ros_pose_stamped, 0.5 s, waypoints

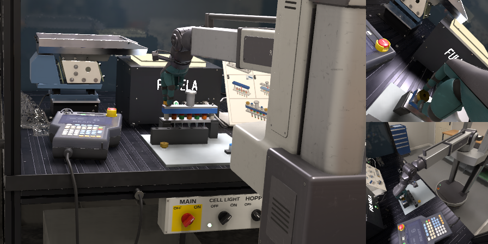R 855 143 131, 0 0 -100, 100 0 0, 4, tips 13 31 122, 17 64 122, 6 35 81, -9 30 75, -17 32 65. Base. Camera -930 640 509, 93 -29 -23, -28 -96 6
pose: {position: {x: 0.8548, y: 0.1434, z: 0.1307}, orientation: {x: -0.706, y: -0.708, z: 0.000, w: 0.001}}
gripper: {position: 0.0038}
thumb: {thumb_x: 0.0132, thumb_y: 0.0305, thumb_z: 0.1224}
index: {index_x: 0.0165, index_y: 0.0639, index_z: 0.1225}
middle: {middle_x: 0.0060, middle_y: 0.0347, middle_z: 0.0814}
ring: {ring_x: -0.0086, ring_y: 0.0299, ring_z: 0.0750}
little: {little_x: -0.0173, little_y: 0.0320, little_z: 0.0648}
base: {forward: 0.0000, left: 0.0000, turn_left: 0.000}

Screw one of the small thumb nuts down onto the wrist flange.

pose: {position: {x: 0.8550, y: 0.1436, z: 0.1308}, orientation: {x: -0.706, y: -0.708, z: 0.000, w: 0.001}}
gripper: {position: 0.0084}
thumb: {thumb_x: 0.0047, thumb_y: 0.0289, thumb_z: 0.1216}
index: {index_x: 0.0256, index_y: 0.0675, index_z: 0.1225}
middle: {middle_x: 0.0060, middle_y: 0.0347, middle_z: 0.0815}
ring: {ring_x: -0.0087, ring_y: 0.0300, ring_z: 0.0751}
little: {little_x: -0.0172, little_y: 0.0321, little_z: 0.0641}
base: {forward: 0.0001, left: 0.0000, turn_left: 0.000}
